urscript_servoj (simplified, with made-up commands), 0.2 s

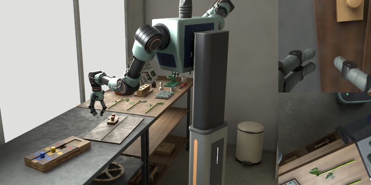R joints -28 119 129 -87 50 135, 366 -367 293, 0 0 -100, 0 100 0, 126, tips 0 -75 146, 12 74 147, -12 74 147. L joints 31 -6 63 -5 -94 24, 579 186 102, 0 0 -100, -93 -37 0, 28, tips 0 23 146, 12 -22 147, -12 -21 147. Torso joints 855. Base. Camera -988 1263 770, 71 -65 -27, -68 -74 -2
right: servoj([-0.4900, 2.0792, 2.2481, -1.5186, 0.8810, 2.3577])
right: rq_move(0)
right: set_thumb([0.000, -0.075, 0.146])
right: set_index([0.012, 0.074, 0.147])
right: set_middle([-0.012, 0.074, 0.147])
left: servoj([0.5398, -0.0996, 1.0945, -0.0816, -1.6330, 0.4253])
left: rq_move(199)
left: set_thumb([0.000, 0.023, 0.146])
left: set_index([0.012, -0.022, 0.147])
left: set_middle([-0.012, -0.021, 0.147])
set_torso([0.855])
set_base([0.000, 0.000, 0.0000])

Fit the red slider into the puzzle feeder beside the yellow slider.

right: servoj([-0.4895, 2.0807, 2.2497, -1.5183, 0.8801, 2.3593])
left: servoj([0.5511, -0.1111, 1.0776, -0.0942, -1.6263, 0.4582])
left: rq_move(200)
set_base([0.000, 0.000, 0.0004])
